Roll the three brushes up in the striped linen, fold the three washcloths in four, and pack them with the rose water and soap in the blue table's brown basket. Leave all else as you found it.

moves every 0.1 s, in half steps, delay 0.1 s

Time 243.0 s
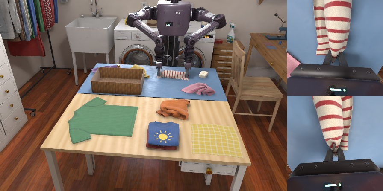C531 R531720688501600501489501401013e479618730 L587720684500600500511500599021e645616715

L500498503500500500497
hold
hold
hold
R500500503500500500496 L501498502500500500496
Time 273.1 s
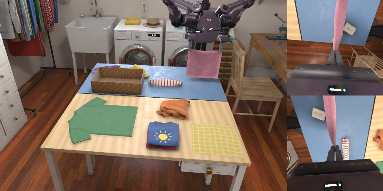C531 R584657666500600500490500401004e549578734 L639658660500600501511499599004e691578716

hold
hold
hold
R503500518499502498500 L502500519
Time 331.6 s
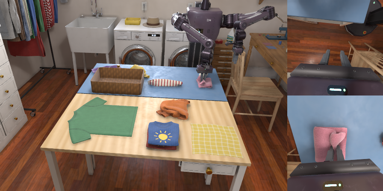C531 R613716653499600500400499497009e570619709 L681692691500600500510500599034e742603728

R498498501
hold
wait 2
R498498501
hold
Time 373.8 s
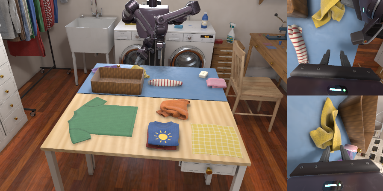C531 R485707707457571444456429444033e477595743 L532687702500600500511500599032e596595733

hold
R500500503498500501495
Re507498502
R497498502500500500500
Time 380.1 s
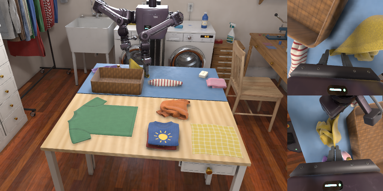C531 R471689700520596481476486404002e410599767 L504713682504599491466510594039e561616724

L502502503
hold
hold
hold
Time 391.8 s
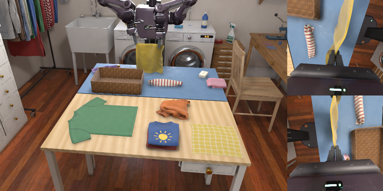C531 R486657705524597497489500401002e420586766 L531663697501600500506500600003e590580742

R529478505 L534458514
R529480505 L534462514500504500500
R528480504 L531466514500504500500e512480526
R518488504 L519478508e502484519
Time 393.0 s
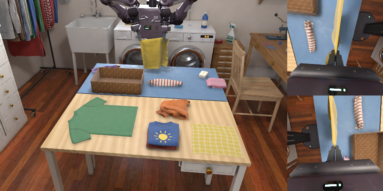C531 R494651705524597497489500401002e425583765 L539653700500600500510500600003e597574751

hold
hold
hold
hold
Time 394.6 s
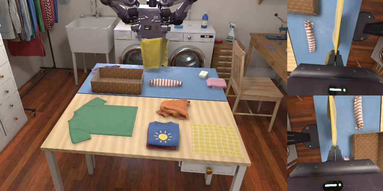C531 R494652705524597497489500401002e425583765 L539653700500600500510500600003e597574751

hold
hold
hold
R496500488501500507500 L499500486
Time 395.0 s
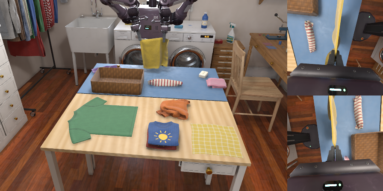C531 R494652705524597497489500401002e425583765 L539653700500600500510500600003e597574751

R492502471502500516500e555478480 L498500468500502500500
R493504462503500518500e566478477 L498502461
R493504462502500516500e561486478 L501504462
R493504465500500513500e557492479 L500504464
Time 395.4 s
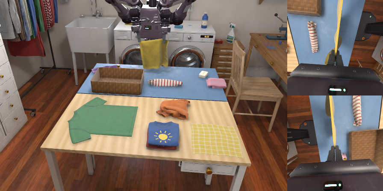C531 R492652700516599499489500401002e434579762 L539653694500600500511500599003e593574748

R491504466500500510500 L497502467
R491504466501500507500 L496504465500502500500
R493506462499500506500 L496506462
R494510456 L497508457
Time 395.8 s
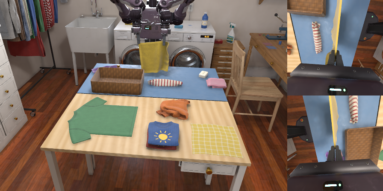C531 R491653690508600500489500401002e445578758 L538655685500600500511500599003e587576745

R494510454 L497508454
R494510454 L497510454
R494512456 L495512458
R496516468 L497514467
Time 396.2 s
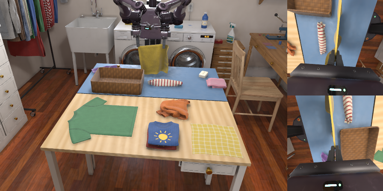C531 R489656679507600499489500401002e453581752 L537657674500600500511500599003e579579741

R495520481 L498518478
R498526501500500500500 L500526500
R500532520 L502532519
R502534532 L504532532e528504496
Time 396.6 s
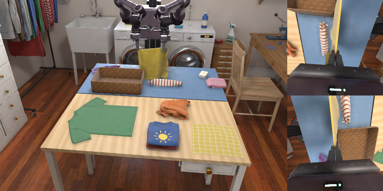C531 R489661676507600500489500401002e455585749 L536663671500600500511500599003e576583738

R501532537 L505530536
R502530539 L504528538
R503528540 L505528539
R502524542 L505524542
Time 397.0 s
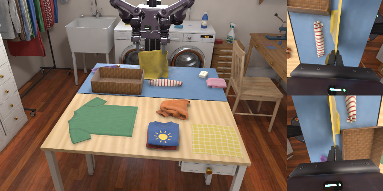C531 R490667683507600499489500401002e447586750 L537669677500600500511500599003e584583738

R503522543 L506522544
R504522545e479502506 L504522545
R503522546 L504522545
R501520544 L504520545
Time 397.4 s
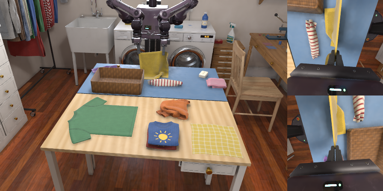C531 R491674693507600499489500401002e440587752 L538675687500600500511500599003e591584738

R503522543 L505520542
R502522542 L505522539
R502522542 L505522539e515504503
R502522539 L503520540
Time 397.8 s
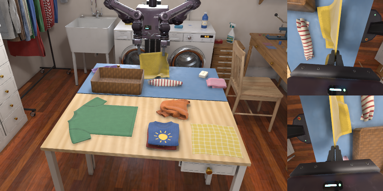C531 R492678700507600499489500401002e435589753 L539679695500600500511500599003e597586739

R502522539 L505520539
R502522539 L505522539
R504520538 L504522538
R503520536e496504501 L505520536
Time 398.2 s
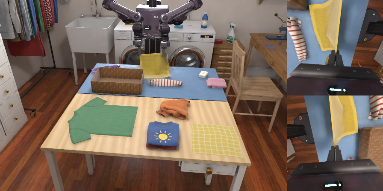C531 R492684710507600499489500401002e431591754 L540685704500600500511500599003e601587740

R503520536 L505520536
R503520536 L504518538
R501520537 L503518536
R503520536 L504520535
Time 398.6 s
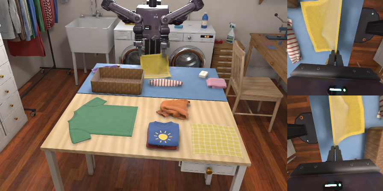C531 R493688717507600499489500401002e429592754 L541689712500600500511500599003e604589740

R503520536 L504520535e504504499
R501518534 L504518535e502502499
R502516532 L503516533
R500510520 L503510520
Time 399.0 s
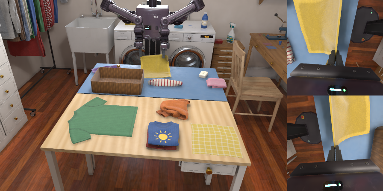C531 R494693724507600499489500401002e427594754 L542694719500600500511500599003e605590740

R499504508
R500500503
hold
hold
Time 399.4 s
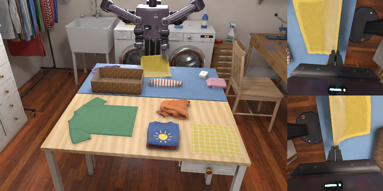C531 R494694726507600499489500401002e426595754 L542695721500600500511500599003e606591739

R500500490501498502500 L502500496500498500500
R502500476501496502500 L503502488500496500500
R504502472498496501500 L505504484500496500500
R504502472498496501500 L505504484500496500500
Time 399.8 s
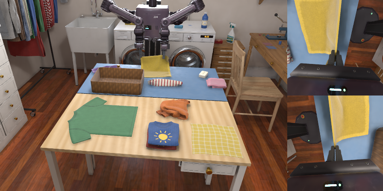C531 R495694722507600500491501400002e428595753 L542695719500600500509500600003e605591739

R504502472 L505504484
R502502473500496500500e518498491 L504504482498496501500
R502504470 L504506482
R502506470498496501500 L504506479499496498500
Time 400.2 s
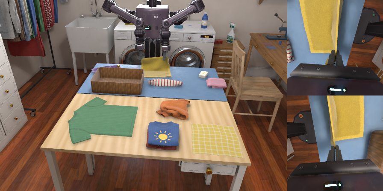C531 R495695716507600500494500400002e431595751 L543697714500600500506500600003e605592738

R502508470498496501500 L503508478499496498500
R503510468500496500500 L502510476500496500500e498526484
R503512468500496500500 L502512473500496500500e499528483
R503514468500496500500 L502514473500496500500
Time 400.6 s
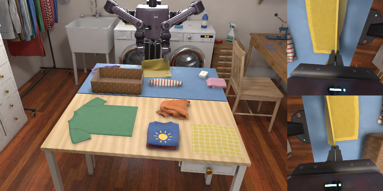C531 R496697708507600500497500400002e435596748 L543699709500600500503500600003e605595736

R503516468500496500500 L502514473
R501518469 L502514473500498500500
R502518470498496501500 L502516476500496500500
R502520473 L502516476498496501500
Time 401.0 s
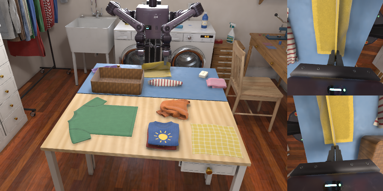C531 R497701701506600501499501400002e439599745 L544703702500600500501500600003e603598734

R502520473497496500500 L502518476497496500500e493522488
R502520473 L501520479497496500500e496532485
R500522474494498499500 L501520479496498501500
R500524477494498499500 L501520479494498499500
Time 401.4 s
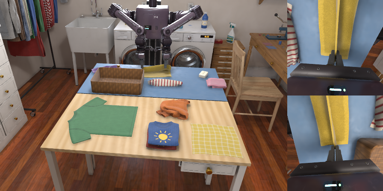C531 R497705695506600500501500400002e443602742 L544707697500600499499501600003e602603731

R500524480494498499500 L501520482494498499500
R500522480494498499500 L501520484494498499500
R501522484496498501500 L502520486494498499500
R501522484496500501500 L500520487494500499500
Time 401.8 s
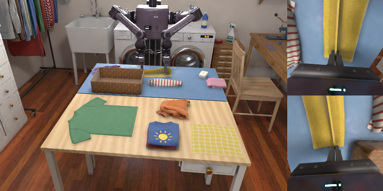C531 R497711689507600496503495400002e445606740 L544712692500600495497505600003e601606730

R500524487493500501500 L501522489494500499500
R500522490 L501520492496500501500
R499512496497500500500 L499510496496500501500
R500504500 L500502500
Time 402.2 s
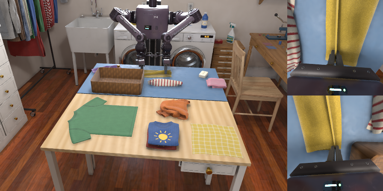C531 R498716686507599492503492400002e446609739 L545717690500600492497508600003e600609728

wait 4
R498498501 L498498501
hold
R497498502
hold
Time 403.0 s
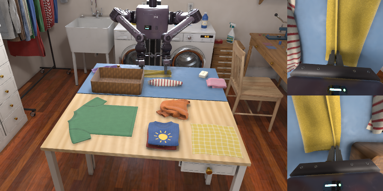C531 R498717686507599492503492400002e446610739 L544717689500600491497509600003e600609728

hold
hold
R500500503497500500516 L500498500500498500515
R500500503497500500529 L500498497500498500529
hold
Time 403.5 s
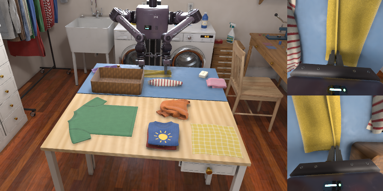C531 R497717686507599491503491400002e446610739 L544717689500600491497509600003e600609728

R500498503500500500532 L500498500500500500538
R500494503 L500494500
R500490503500500500507 L498492501500500500521
R500490503 L498490501
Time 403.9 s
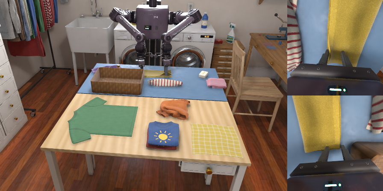C531 R497716686507599491503491400044e446610739 L545716688500600491496509600045e600609728

R500490503 L498488501
R500488503 L500488503
R500490503 L500490503
R500494503
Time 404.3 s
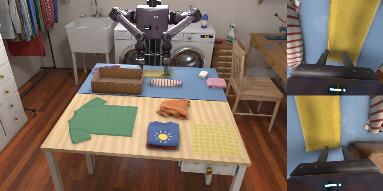C531 R498714686507599491503491400044e445609739 L545714689500600492496508600045e600608728

hold
R498498501
hold
R500496503 L500496503
R498480507503502500500 L500480503500504500500
R499464511504504502500 L499464506503506500500
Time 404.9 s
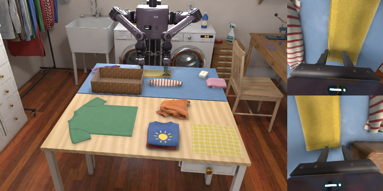C531 R498714686507599491503491400044e445608739 L545714688500600492496508600045e600608729

R498454517504506502500 L501456507504508499500
R497450522505508504500 L500452510504508499500e496474508
R491448527507508502500 L501446512506508501500e499470511
R483446533505508504496 L505446516506508501495
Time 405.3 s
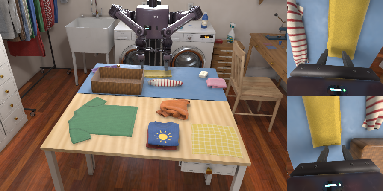C531 R497704689505600494498494400044e444603741 L545705689500600494502506600045e601603731

R475446540505508504500 L507448522504508499500
R469450544505508504495 L508450527504508499500
R463458544505506504500 L509454528504506499500
R462466542502504503494 L509462528504504499495
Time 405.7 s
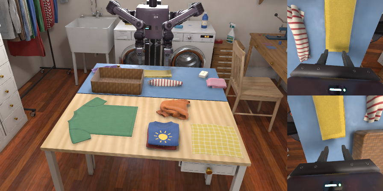C531 R492693697503600498492498400039e438597746 L546694693500600498508502600043e604597735

R464474538502502503500e472480526 L511472527503502500495
R469480534502502503500 L508478524500502500495
R483488521 L504486515
L502494506
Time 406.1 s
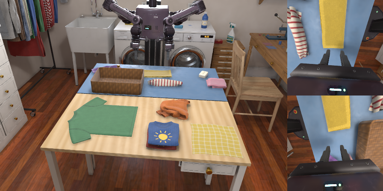C531 R485688705501600499490500400033e431592753 L548688698500600499510501599033e608594738

R498500501 L501500502502500499500
hold
hold
B500495500
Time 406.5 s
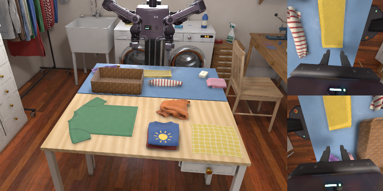C531 R484687706500600500490500401033e431592753 L549687699500600500511500599033e608594739

B500486500
B500475500
B500465500
B501457500
